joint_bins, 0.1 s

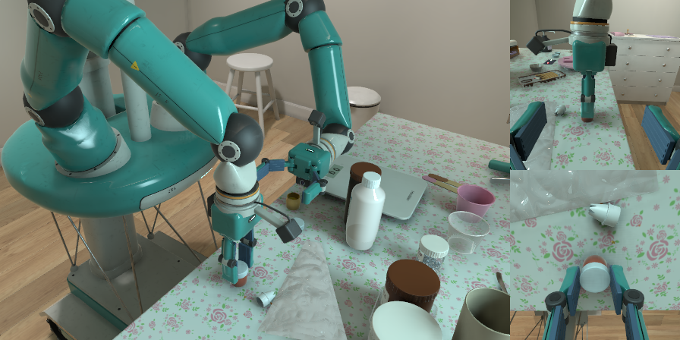R joints -2 39 95 -27 50 -162, 528 -206 37, 1 0 -100, 3 -100 0, 32. L joints -1 58 97 82 71 27, 516 -74 114, 0 -100 0, -100 0 0, 96. Torso joints 423. Camera 841 -608 543, -49 69 -53, 81 58 2

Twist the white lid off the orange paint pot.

127 126 127 129 131 127 0 128 128 128 128 128 128 255 128
